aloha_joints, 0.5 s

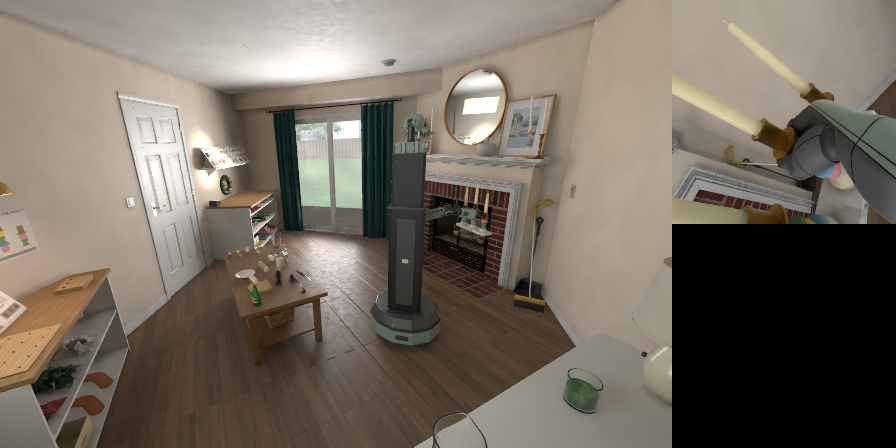R joints 85 -11 117 36 -34 62, 249 -516 262, 88 -47 -9, -48 -85 -22, 0, tips 18 52 146, 29 68 149, 8 66 147, -14 52 67. Torso joints 685. Base. Camera -2181 -112 853, 91 29 -29, 30 -95 -4
[1.481, -0.190, 2.047, 0.628, -0.599, 1.083, 0.00, 0.018, 0.052, 0.146, 0.029, 0.068, 0.149, 0.008, 0.066, 0.147, -0.014, 0.052, 0.067, 0.685, 0.000, 0.000, 0.000]

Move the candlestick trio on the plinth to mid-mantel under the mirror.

[1.484, -0.191, 2.066, 0.606, -0.620, 1.095, 0.00, 0.021, 0.065, 0.141, 0.029, 0.061, 0.146, 0.007, 0.060, 0.145, -0.014, 0.052, 0.067, 0.685, 0.002, 0.000, 0.002]
